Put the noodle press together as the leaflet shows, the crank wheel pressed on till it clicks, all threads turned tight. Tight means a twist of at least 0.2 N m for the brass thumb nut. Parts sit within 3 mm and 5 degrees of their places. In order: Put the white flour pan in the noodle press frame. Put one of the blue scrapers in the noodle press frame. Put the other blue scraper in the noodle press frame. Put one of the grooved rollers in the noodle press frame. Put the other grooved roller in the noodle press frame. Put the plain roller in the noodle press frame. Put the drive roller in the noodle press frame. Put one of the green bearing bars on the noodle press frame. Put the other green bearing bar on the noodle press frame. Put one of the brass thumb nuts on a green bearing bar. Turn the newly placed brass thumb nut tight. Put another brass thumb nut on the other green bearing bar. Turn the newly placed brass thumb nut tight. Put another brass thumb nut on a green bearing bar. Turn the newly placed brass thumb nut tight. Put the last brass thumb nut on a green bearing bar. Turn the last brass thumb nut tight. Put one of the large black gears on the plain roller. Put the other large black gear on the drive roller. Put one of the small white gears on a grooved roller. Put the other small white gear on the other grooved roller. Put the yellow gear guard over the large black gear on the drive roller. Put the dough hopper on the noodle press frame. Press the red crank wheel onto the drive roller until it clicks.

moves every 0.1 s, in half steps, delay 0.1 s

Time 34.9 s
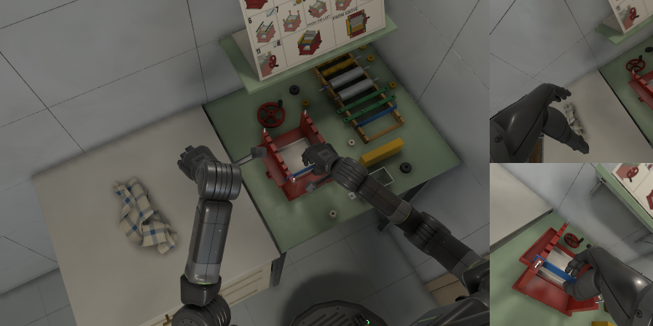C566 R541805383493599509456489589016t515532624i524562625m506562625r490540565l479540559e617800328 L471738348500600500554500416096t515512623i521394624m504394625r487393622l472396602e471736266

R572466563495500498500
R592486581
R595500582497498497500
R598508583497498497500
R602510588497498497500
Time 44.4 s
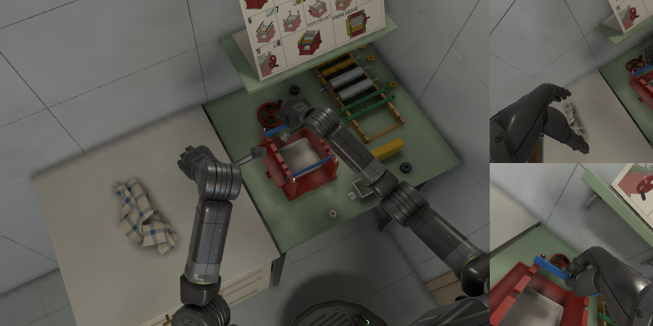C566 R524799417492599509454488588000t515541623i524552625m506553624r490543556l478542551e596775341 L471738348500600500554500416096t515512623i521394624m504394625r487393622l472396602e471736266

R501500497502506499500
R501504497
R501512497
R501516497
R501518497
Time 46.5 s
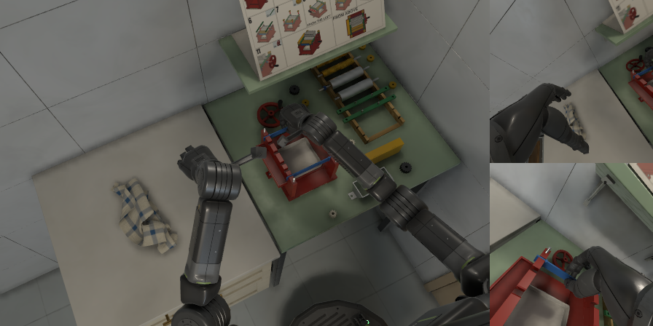C566 R524806417493599510456488589003t515538623i524555625m507556624r490543556l478542551e596778339 L471738348500600500554500416096t515512623i521394624m504394625r487393622l472396602e471736266

Rt500493501i500506500m500506501
Rt500496501r500498507l501498506
hold
Rr500501503l500500503
Rr500500502l500500502
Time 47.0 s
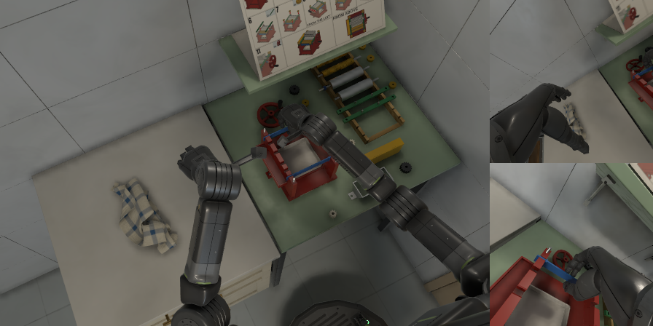C566 R524806417493599510456488589014t515532624i524561625m507562625r490541563l478540557e596778339 L471738348500600500554500416096t515512623i521394624m504394625r487393622l472396602e471736266

Rr500500502
hold
Rr500499501l501500501
R504492498r500499501
R504474498
R500454494
R488440466
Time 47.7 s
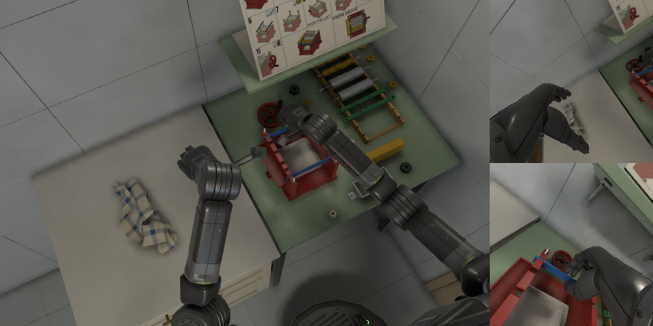C566 R524804417493599510456488589014t515532624i524561625m507562625r490540566l479539559e596778339 L471738348500600500554500416096t515512623i521394624m504394625r487393622l472396602e471736266

R477440434e493504494
R468450407
R465460402e490512487
R468470414e493504494
R479478439e496498500
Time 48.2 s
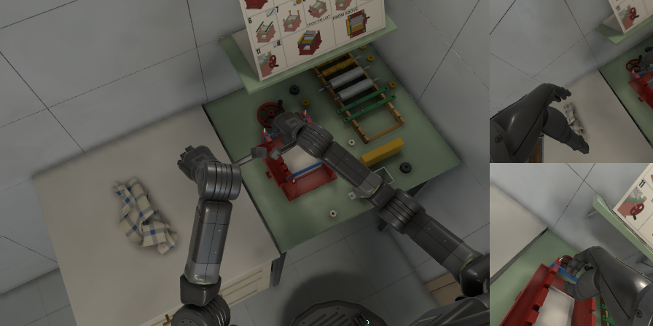C566 R517792399493599511456487589014t515532624i524561625m507562625r490540566l479539559e594780337 L471738348500600500554500416096t515512623i521394624m504394625r487393622l472396602e471736266

R491488467
hold
hold
hold
B501499503
B504496513
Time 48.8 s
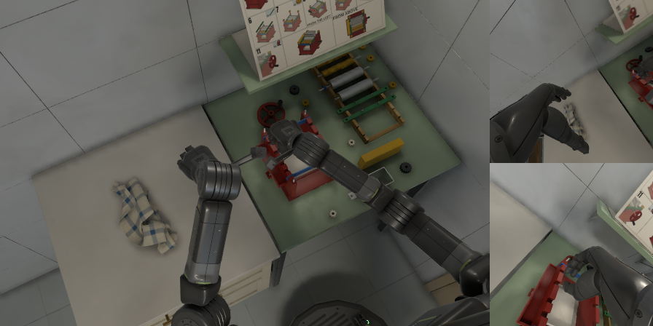C566 R515790393493599510456488589014t515532624i524561625m507562625r490540566l479539559e594780337 L471738348500600500554500416096t515512623i521394624m504394625r487393622l472396602e471736266

B509491528
B515486543
B520483555
B523480565
B525478571
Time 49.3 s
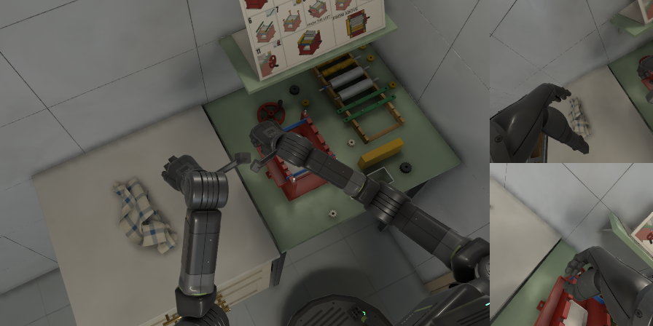C566 R496790392492599509444488582014t515532624i524561625m507562625r490540566l479539559e580779348 L459738340500600500565500424096t515512623i521394624m504394625r487393622l472396602e470736258

B526477575
B527477576
B525478572
B523480567
B520483557
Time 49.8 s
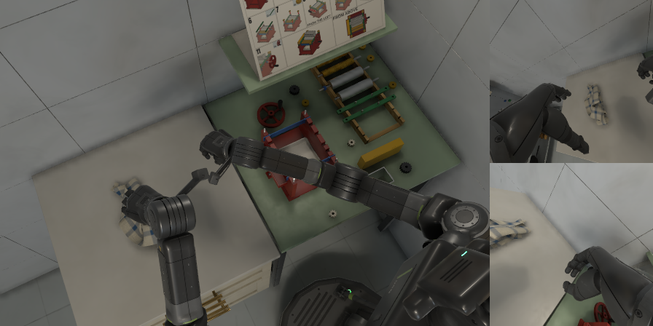C566 R464790382490599507426488566014t515532624i524561625m507562625r490540566l479539559e558780360 L440738323500600500582500442096t515512623i521394624m504394625r487393622l472396602e471736247

B516486546
B511490533
B506495517
hold
hold
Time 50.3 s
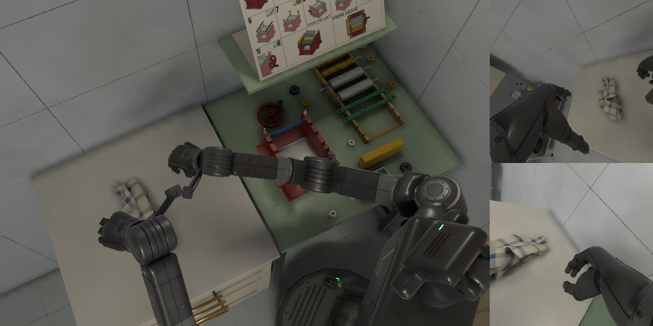C566 R446790373489599505417488554014t515532624i524561625m507562625r490540566l479539559e542780364 L431738311500600500589500455096t515512623i521394624m504394625r487393622l472396602e473737240

hold
hold
R501498502
hold
hold
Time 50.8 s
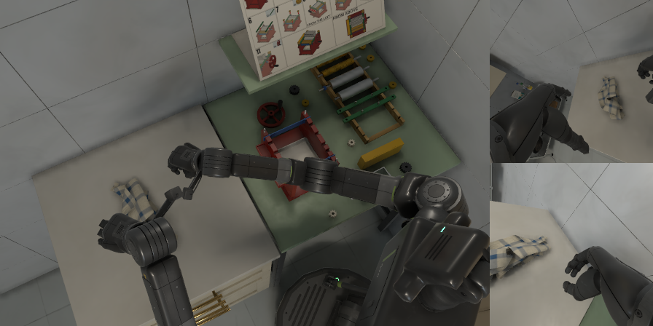C566 R446790372489599505417488554014t515532624i524561625m507562625r490540566l479539559e542780364 L431738310500600500589500455096t515512623i521394624m504394625r487393622l472396602e473737240

hold
hold
hold
hold
Re500492511
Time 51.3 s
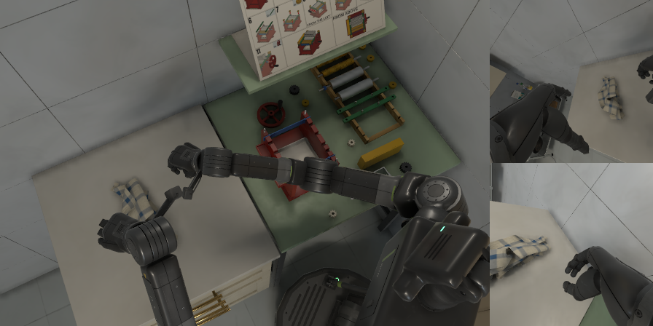C566 R446790372489599505417488554014t515532624i524561625m507562625r490540566l479539559e542780364 L431738311500600500589500455096t515512623i521394624m504394625r487393622l472396602e473736240

Re504478531
R503496501e509466546
Re508458551
Re507454549
Re507452543
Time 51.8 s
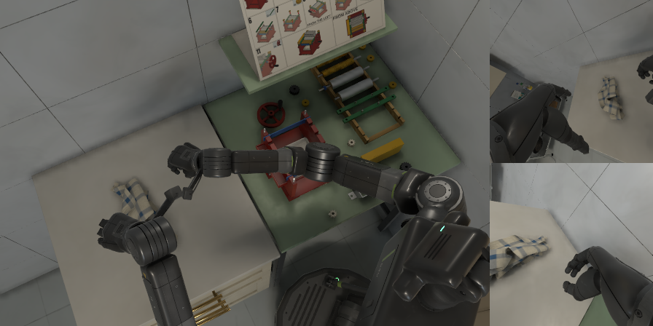C566 R446790372489599506417488554014t515532624i524561625m507562625r490540566l479539559e544774372 L431738311500600500589500455096t515512623i521394624m504394625r487393622l472396602e473737240

Re505448539
Re507446536
Re505444533
Re503442527
Re501452519
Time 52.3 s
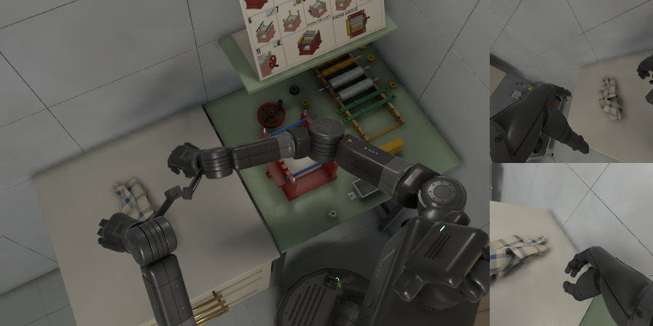C566 R446790373489599506417488554014t515532624i524561625m507562625r490540566l479539559e546762382 L431738311500600500589500455096t515512623i521394624m504394625r487393622l472396602e473737240

hold
hold
hold
R525498518502502504500t500496500i500504500m500504500
R549500540503506507500t500492500i500508500m500508500
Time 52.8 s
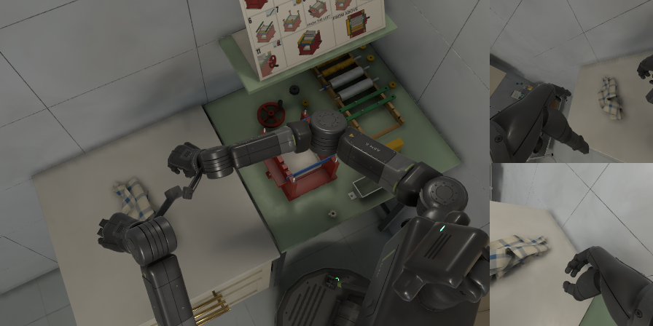C566 R446790373489599505417488554015t515532624i524561625m507562625r490540566l479539559e546756385 L431738311500600500589500455096t515512623i521394624m504394625r487393622l472396602e473737240

R579502569507508512500
R598504583508510514500e604518572
R610504593509512516500e619512572
R612506592509512516500e626510562
R611506588509512516500e627504551
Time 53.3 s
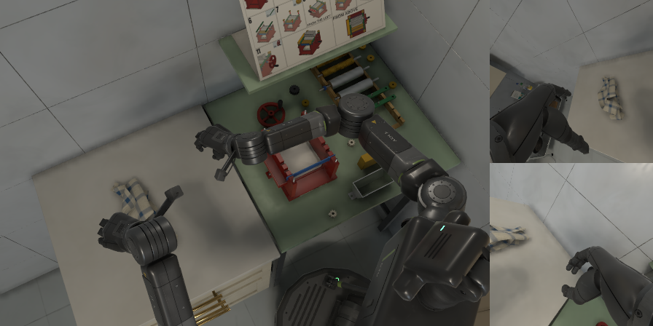C566 R467791391478597513424475559030t515524624i524569625m507569625r490540566l479539559e566759399 L431738311500600500589500455096t515512623i521394624m504394625r487393622l472396602e473737240

R612508587510510513500e630498541
R611506588509510511500e631490532
R608508587506510510500e624482522
R600508584505510507500e609474513
R595506582503510503500
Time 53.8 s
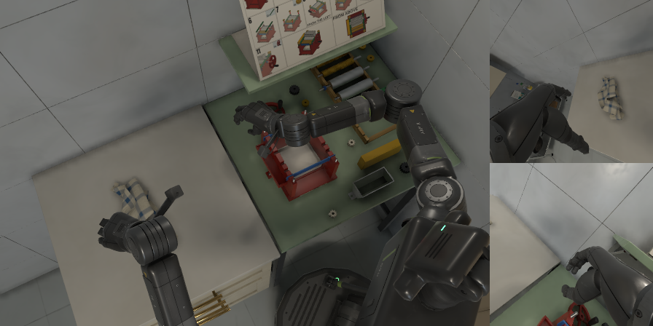C566 R493793414469593522433462564030t515524624i524569625m507570625r490540566l479539559e599758409 L431738311500600500589500455096t515512623i521394624m504394625r487393622l472396602e473737240

R594506584503510501500
R599508591500510500500
R600508595499510498500
R601510596497510497500
R601512596497510497500
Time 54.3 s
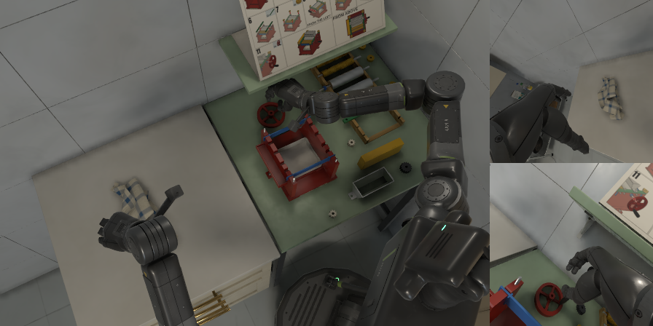C566 R519796439471593525439462569030t515524624i524569625m507570625r490540566l479539559e627747408 L431738311500600500589500455096t515512623i521394624m504394625r487393622l472396602e473737240

R598516595498510496500
R598522595499510498500
R600526595499510498500
R600528593500512500500
R599530591502512499500
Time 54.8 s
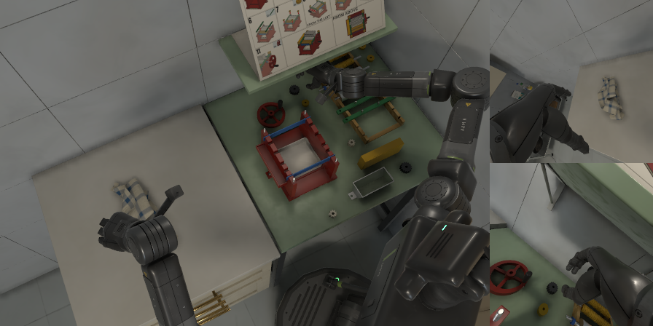C566 R542801461475593525443464574030t515524624i524569625m507570625r490540566l479539559e637740404 L431738311500600500589500455096t515512623i521394624m504394625r487393622l472396602e473737240

R599536591501512497500
R597540592501512497500
R593546587498514494500
R585552579494514492500
R567548561490514487500
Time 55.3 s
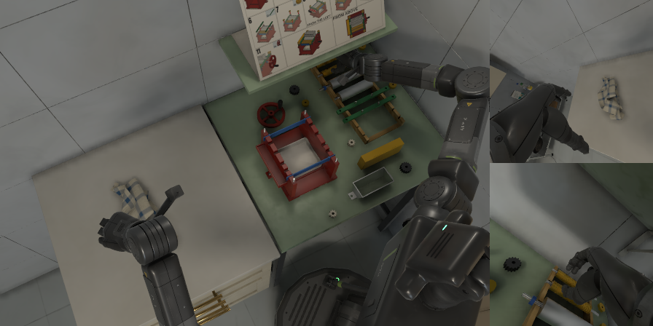C566 R566812484480594527451467580030t515524624i524569625m507570625r490540566l479539559e639739403 L431738311500600500589500455096t515512623i521394624m504394625r487393622l472396602e473737240

R542542539488512488500
R520524516490508491500
R508508503
hold
hold
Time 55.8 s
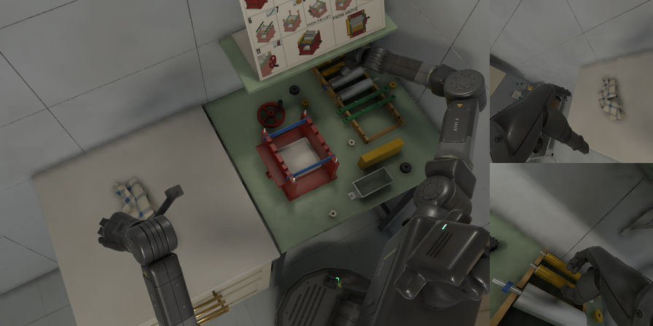C566 R574819491488597521455476586030t515524624i524569625m507570625r490540566l479539559e635744405 L431738311500600500589500455096t515512623i521394624m504394625r487393622l472396602e473737240

hold
hold
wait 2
R498496494
hold
hold
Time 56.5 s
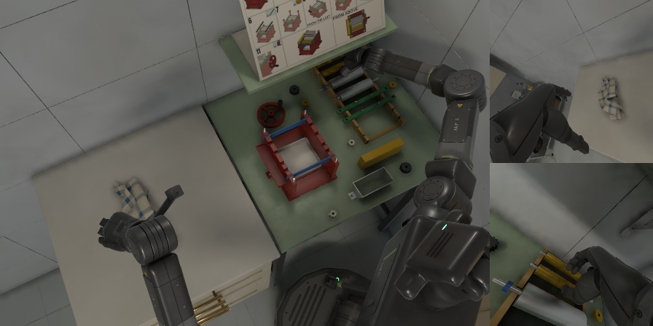C566 R573819491489597521455476586030t515524624i524569625m507570625r490540566l479539559e635744405 L431738311500600500589500455096t515512623i521394624m504394625r487393622l472396602e473737240

R500496496
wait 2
R501504497497500499500
R501510497494498496500
R499514498491498495500
R499516498491500495500
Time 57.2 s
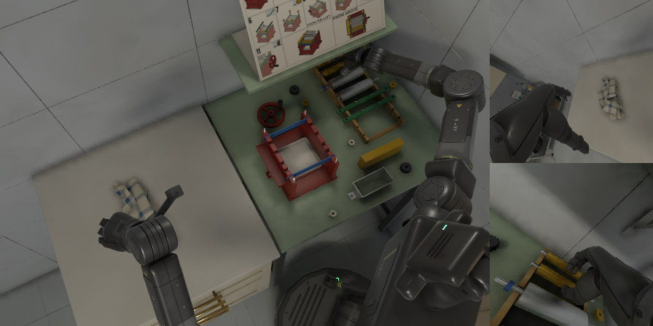C566 R573821491489598519454478586030t515524624i524569625m507570625r490540566l479539559e634745405 L431738311500600500589500455096t515512623i521394624m504394625r487393622l472396602e473737240

R499518498491500495500
R499516498491500495500
R499514498491500495500
R499512498492500497500
hold
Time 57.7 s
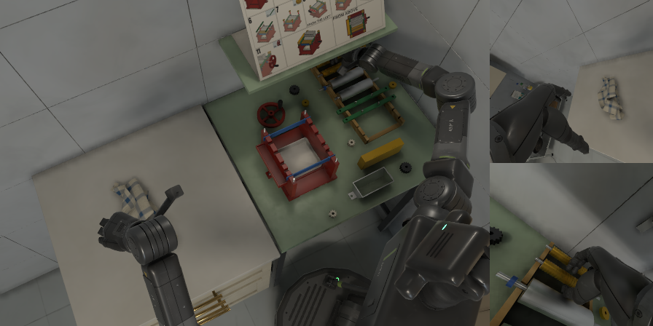C566 R573825491494599511453487587030t515524624i524569625m507569624r490540566l479539559e630749407 L431738311500600500589500455096t515512623i521394624m504394625r487393622l472396602e473737240

R500508496497500497500m499502501
hold
Rt500498501m500503502
Rt501497501m500504502
Rt501501500i500498500m500500501
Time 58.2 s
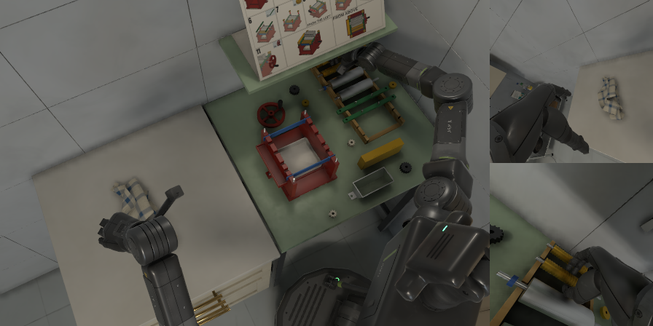C566 R573826491495599510453489588028t514525624i524569625m506567625r490540566l479539559e629749407 L431738311500600500589500455096t515512623i521394624m504394625r487393622l472396602e473737240

Rt501505500i500496500m500496500
hold
Rt500504500i500496500m500501500
Rt500499500i500496501
hold
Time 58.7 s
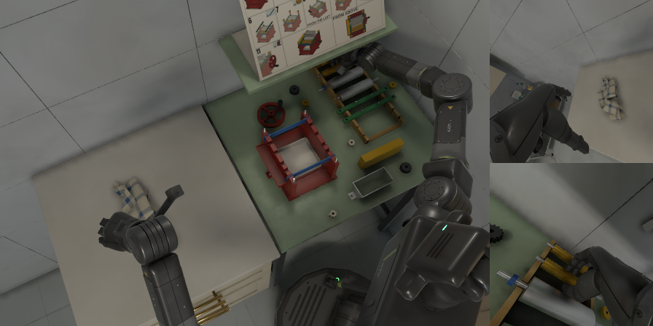C566 R573826491495599509453489588021t515528625i524565625m506564625r490540566l479539559e629749407 L431738311500600500589500455096t515512623i521394624m504394625r487393622l472396602e473737240

Rt502518494i499493497m500492497r500500499l500500499
Rt504536484i497484493m499484493r500500497l500500497
R500498496t506545476i497479490m499479490
R500490496t506545476i497479491m499479490r500500497l501500497
R501484497t507544475i497478490r500500497
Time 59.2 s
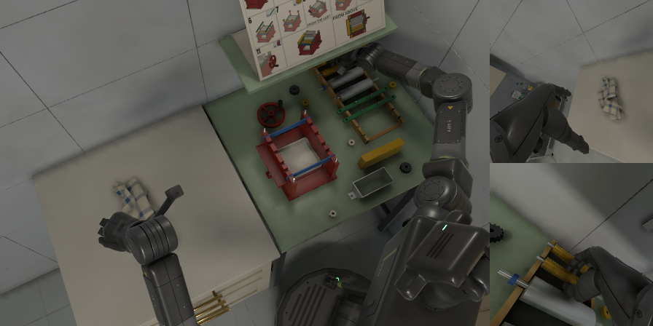C566 R573827490495599509453490588017t515531624i524563625m507563624r490540563l479539557e629749407 L431738311500600500589500455096t515512623i521394624m504394625r487393622l472396602e473737240

R501478497t506542477i496479491l501501498
R500476496t504538481i496482493m496481491r500500497l500500498
R500482496t503534484i497484494m496484493l500500498
R500490496t503530487i498486495m497486494r500501497l500500498
Rt502527489i499487496m498487495l500501498
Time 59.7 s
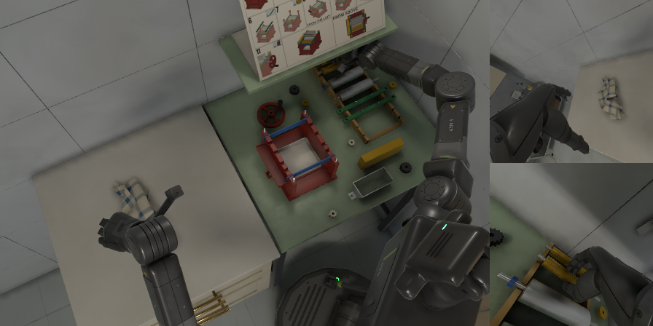C566 R573823490495599509453490588018t516531624i523564625m507563624r490540559l479540553e630748407 L431738311500600500589500455096t515512623i521394624m504394625r487393622l472396602e473737240

Rt502525490i499488496m499488495
Rt501524491r500501499l500501499
Rl500501499
Rt501525490r499501499
Rt502527490m499487495r499501499
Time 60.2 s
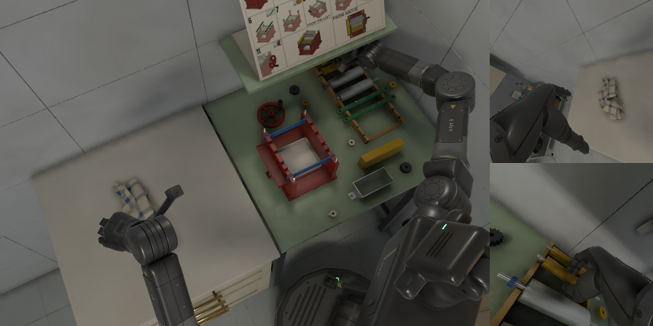C566 R573823491495599509453490588018t516531624i524564625m507564624r490541557l478541551e630748407 L431738311500600500589500455096t515512623i521394624m504394625r487393622l472396602e473737240

Rt502528488i498487495
R500492496504498500500t502530488i497486495m499486494r500501499
R496486491509496501500
R490480482514492498500t503531487m499485493
R485472474519486499500i499485495r500501500
R477470462518478497500
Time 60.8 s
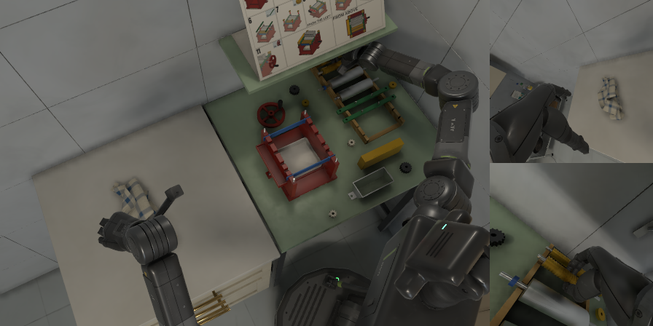C566 R572821489496599516449484585018t515531624i523564625m506563624r490543556l478542551e634745406 L431738311500600500589500455096t515512623i521394624m504394625r487393622l472396602e473737240

R474470448516470496500
R469474435511462495500
R468476429506458493500
R467480427501456491500
R465484421497452488500t502530488i497486495m499486494
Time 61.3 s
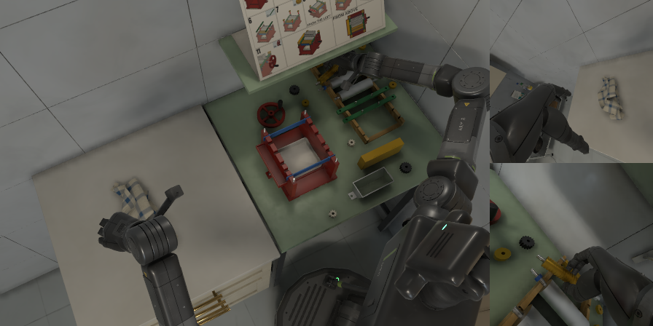C566 R566816478494597524429479567018t515531624i524563625m506563624r490543556l478542551e639739404 L431738311500600500589500455096t515512623i521394624m504394625r487393622l472396602e473737240

R465486417495450487500
R467488416492450486500
R470486417491450484500
R474484418491448484500
R479482418494448485500
